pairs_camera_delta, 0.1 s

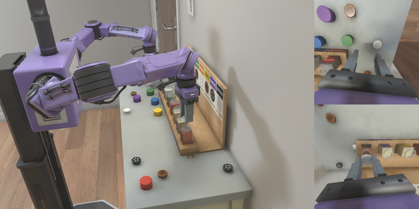R 105 41 1006, 6 88 48, -32 -43 84, 32. L -29 -168 1521, 8 88 47, 0 -47 88, 47. Base. Camera 660, -7 -88 -47

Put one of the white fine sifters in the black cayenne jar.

R: position x=-1 y=+1 z=+0 grip=-31 | L: position x=-12 y=+15 z=+44 rotation rx=+0.6 ry=+1.1 rz=+1.1 | base forward=+0 left=+0 turn_left=+0.0
